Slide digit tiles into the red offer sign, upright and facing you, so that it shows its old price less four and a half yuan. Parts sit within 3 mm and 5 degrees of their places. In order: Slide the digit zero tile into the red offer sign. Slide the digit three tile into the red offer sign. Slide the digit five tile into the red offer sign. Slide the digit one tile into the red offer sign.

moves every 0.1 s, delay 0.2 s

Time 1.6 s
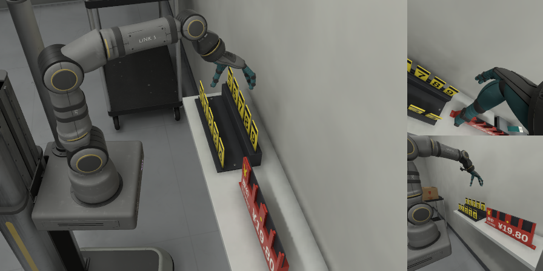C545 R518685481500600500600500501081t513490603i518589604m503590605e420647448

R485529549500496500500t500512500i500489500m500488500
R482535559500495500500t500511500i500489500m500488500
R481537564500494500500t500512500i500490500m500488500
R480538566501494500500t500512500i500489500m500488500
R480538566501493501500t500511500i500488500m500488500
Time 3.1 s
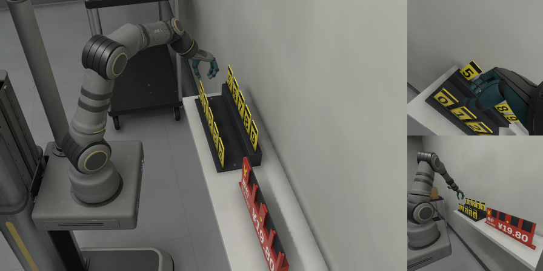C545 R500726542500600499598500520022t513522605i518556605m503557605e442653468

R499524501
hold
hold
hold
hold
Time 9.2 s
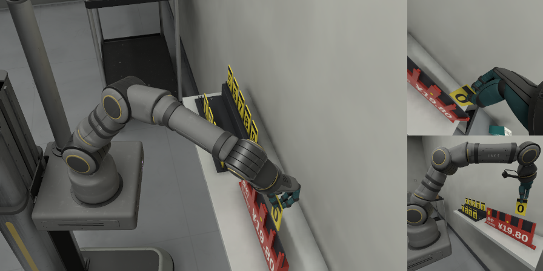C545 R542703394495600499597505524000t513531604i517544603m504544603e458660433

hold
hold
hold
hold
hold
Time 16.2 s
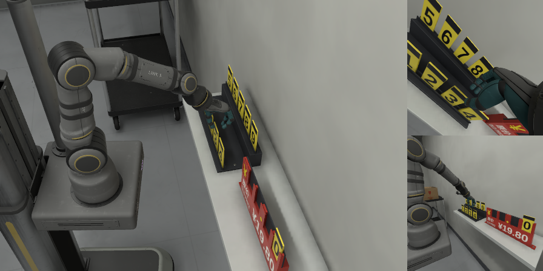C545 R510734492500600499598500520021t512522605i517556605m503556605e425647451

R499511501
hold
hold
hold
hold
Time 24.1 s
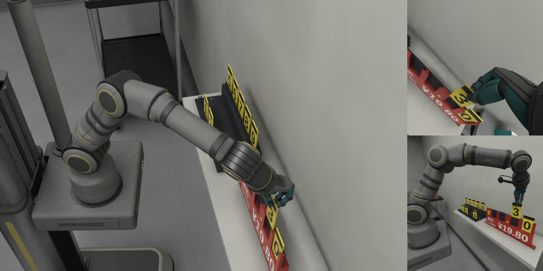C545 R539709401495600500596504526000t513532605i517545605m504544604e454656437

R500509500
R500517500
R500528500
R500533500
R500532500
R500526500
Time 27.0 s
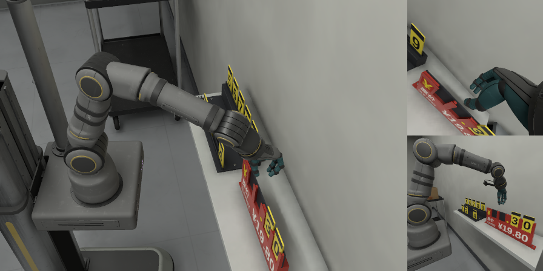C545 R536713431496600499596504526022t512522604i518556605m504556605e442650445

R491501580501501499500
R491501580
R490501580501501499500
R490501580500501499500
R491502580500502499500
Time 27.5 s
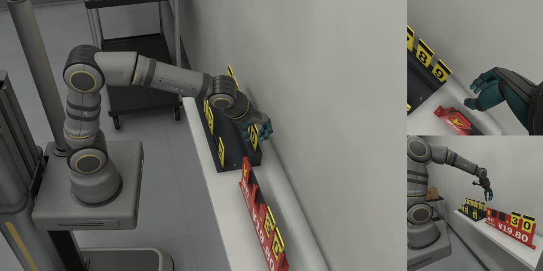C545 R533713462497600499597503525022t512522604i518556605m504556605e434648449

R491502580
R491501580501502499500
R491501580
R491502580501502498500
R491502579e514509532
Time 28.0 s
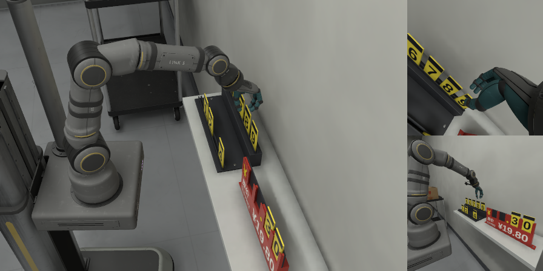C545 R529714492498600499597502523022t512522604i518556605m504556605e435649453

R491502580
R491504579501501499500
R491506579
R491510577
R491514574
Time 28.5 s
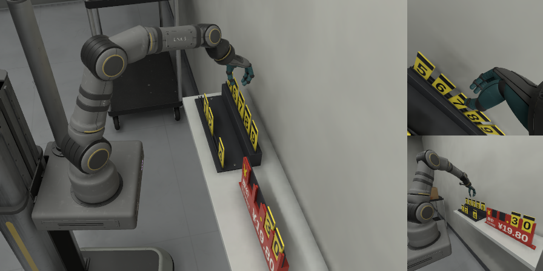C545 R526715523499600500598501521022t512522604i518556605m504556605e441652465

R492520562
R494525548
R497527529
R498526515
R500519505
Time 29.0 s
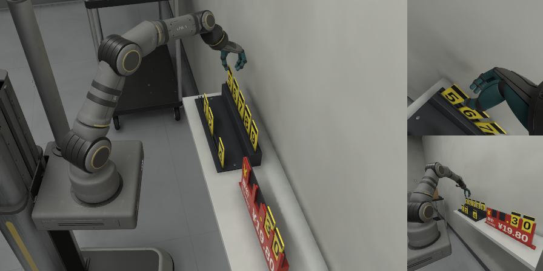C545 R523722548499600500598501521022t512522604i518556605m504556605e447662481

hold
hold
hold
hold
hold
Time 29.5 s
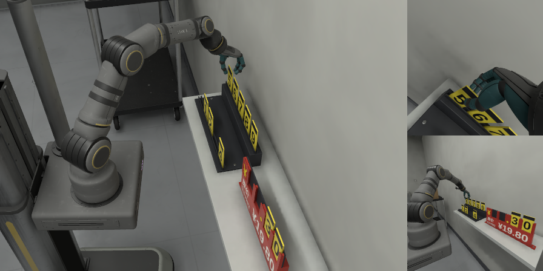C545 R523728551500600500598500521022t512522604i518556605m504556605e448665484

hold
hold
R500499498
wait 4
Rt501510500i500492500m500490499
hold
Ri500492500m500490499
Ri499493499m500495499
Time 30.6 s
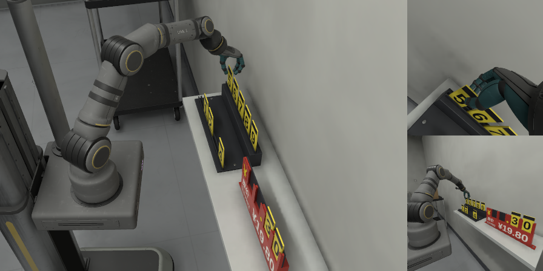C545 R523727551500600500598500521014t513526605i518553605m504551605e448664484

hold
Rt500502500m500497499
Rt500503499i500498499m500496498
Rt500505499i500496499m500495498
Rt500506499i501495499
Rt499507498m500495498
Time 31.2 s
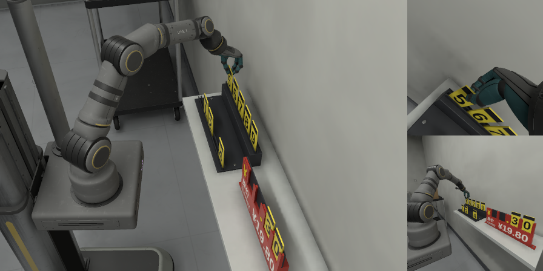C545 R523727551500600500598500521001t513531605i517545604m504544604e448664484

Rt499508497i500495498m500496497
Rt500510496i499496498m500497497
Rt500511496
hold
R501498499
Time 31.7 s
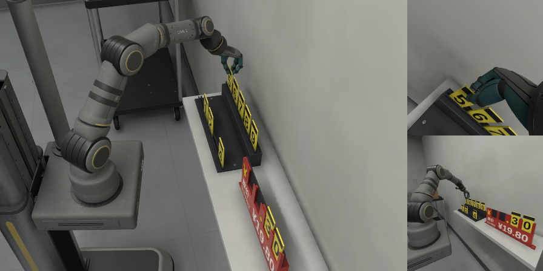C545 R523727551500600500598500521000t513531605i518543604m503543603e448664484

R501490499
R500480499
R500464499
R500451499
R501440498
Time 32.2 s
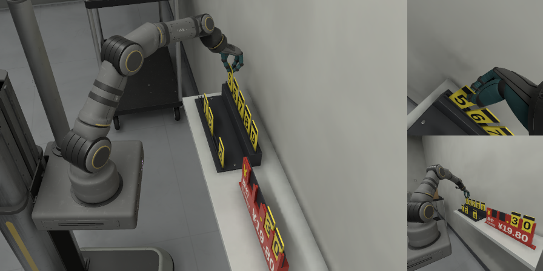C545 R523724551500600500598500521000t513531604i518544605m503544603e447664484

R501436497
R501442490
R502453480
R503467464
R505478448
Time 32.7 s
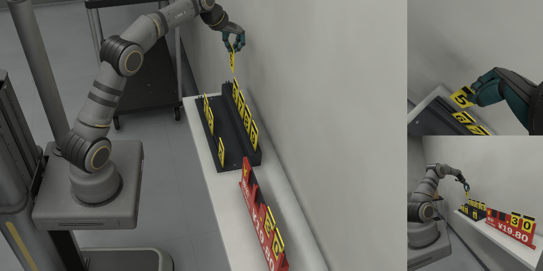C545 R523703550500600500598500521000t513531604i518544605m503544603e447663482

R506489435499499501500
R507496428
R507501425
R507503423
R507504423500500501500
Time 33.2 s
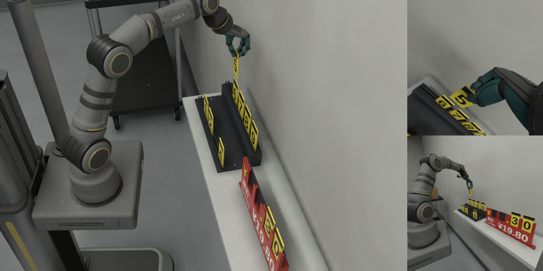C545 R525696526499600500598501522000t513531604i518544605m503544603e441653467

R508503422500499501500
R508503423500499502500
R508503423
R508503423
R508503423499499501500
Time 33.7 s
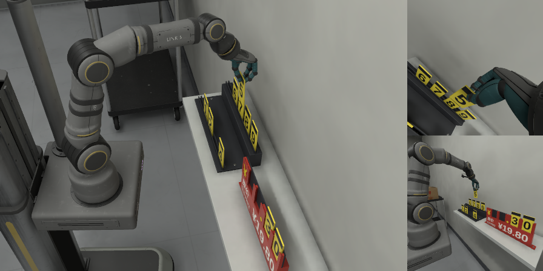C545 R528698500498600500597502523000t513531604i518544605m503544603e435649456

R508503423
R508503422
R507504422500500501500
R507504423500500501500
R507504423
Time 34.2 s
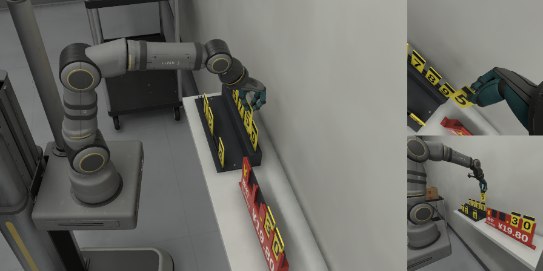C545 R531699471497600499597503524000t513531604i518544605m503544603e430648449

R508504423
R508505423
R508506425
R507507431
R506508440
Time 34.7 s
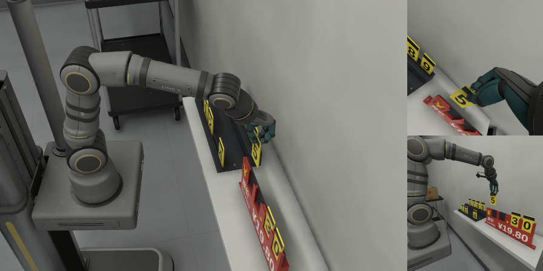C545 R533701441496600500597504524000t513531604i518544605m503544603e433648447

R504509454
R503510468
R502508482
hold
hold
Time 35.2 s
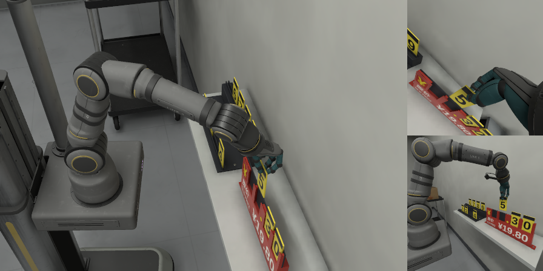C545 R535704422496600499597504524000t513531604i518544605m503544603e441650445

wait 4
R500500500
R500500501
hold
hold
R500500500500499500500
hold
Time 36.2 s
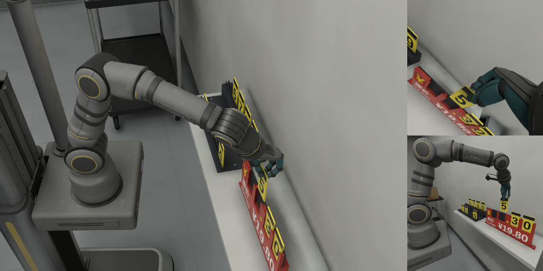C545 R535705421496600499597504524000t513531604i518544605m503544603e442650445

hold
hold
R501501500501501501500
R500503500504502501500
R500506499505502501500
R500507499
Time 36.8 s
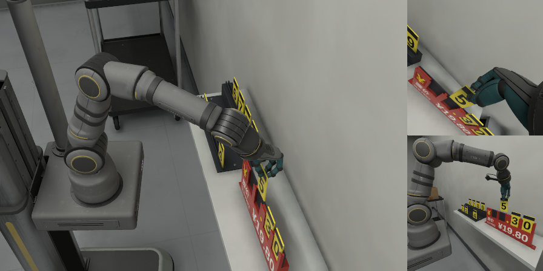C545 R535705421496600499597504524000t513531604i518544605m503544603e442650445

R500508499502501500500
R501508500
R500508500
R500506500
hold
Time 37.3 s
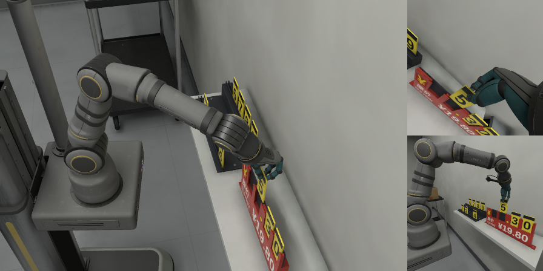C545 R535708421495600504597504522000t513531604i518544605m503544603e443651444

hold
hold
R501508499
R501517499
R500527499
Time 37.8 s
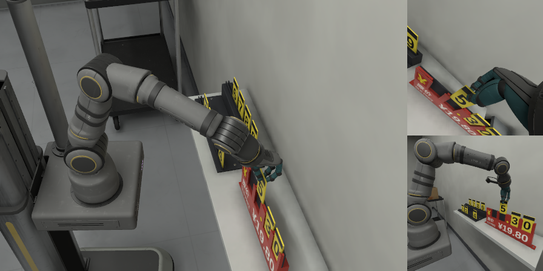C545 R535710421496600504597504522000t513531604i518544605m503544603e443651444

R500533500
R500532500
R500527500
R500517500
R500509500
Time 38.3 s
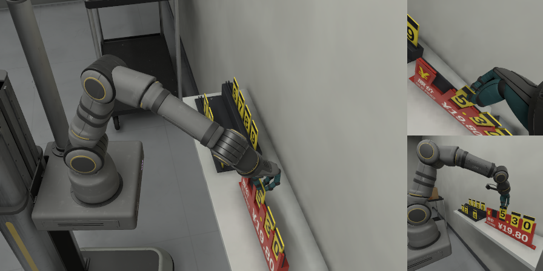C545 R535720421495600504597504522000t512531604i518544605m503544603e445651444

hold
hold
hold
Rt499500500i499500500m500500501
Rt501500500i500500501m500499500
Rt500499500i500501500m500501500
